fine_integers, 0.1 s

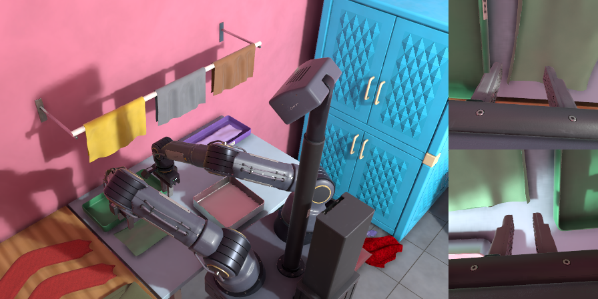R 552 53 76, 1 0 -100, 100 2 1, 24. L 544 254 63, 0 0 -100, -100 -2 0, 52. Base. Camera -489 762 1351, 55 -53 -65, -69 -73 2
55161,5339,7648,21936,22374,136,2364,54384,25402,6343,22450,-21896,12,5154,0,0,0

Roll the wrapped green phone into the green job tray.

53187,3207,9672,21847,22283,347,2764,51938,22718,6353,22380,-22025,-47,7044,0,9,0
